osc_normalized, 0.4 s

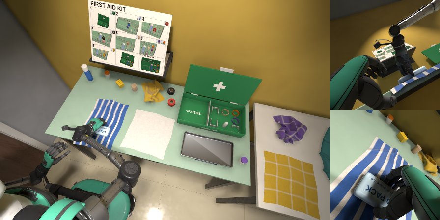R 500 6 28, 3 0 -100, 100 1 3, 55, tips 15 9 125, 20 78 125, 4 78 125, -12 78 122, -28 88 110. L 331 131 12, 85 -46 -25, -22 12 -97, 57, tips 15 -11 125, 21 -82 126, 4 -83 125, -13 -83 122, -28 -86 109. Base. Camera 195 -456 1019, 48 7 -87, 23 -97 5

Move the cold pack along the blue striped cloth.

[-0.002, 0.000, -0.018, 0.001, 0.000, -0.014, 0.17, 0.000, 0.000, 0.000, 0.000, 0.000, 0.000, 0.000, 0.000, 0.000, 0.000, 0.000, 0.000, 0.000, 0.000, 0.000, 0.000, 0.000, 0.000, 0.000, 0.000, 0.000, -0.20, 0.000, 0.000, 0.000, 0.000, 0.000, 0.000, 0.000, 0.000, 0.000, 0.000, 0.000, 0.000, 0.000, 0.000, 0.000, 0.000, 0.000, 0.000]
